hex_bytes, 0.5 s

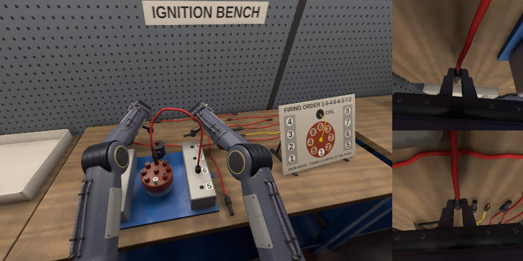R 137 526 603, 56 82 11, -16 -2 99, 14. L -375 526 609, -62 78 -2, 6 2 -100, 13. Base. Camera 1433, 0 60 80, 100 0 0

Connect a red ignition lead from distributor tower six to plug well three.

41F7854AF775AAFB0FFD7754A1345E800AE14F8FF9800800800
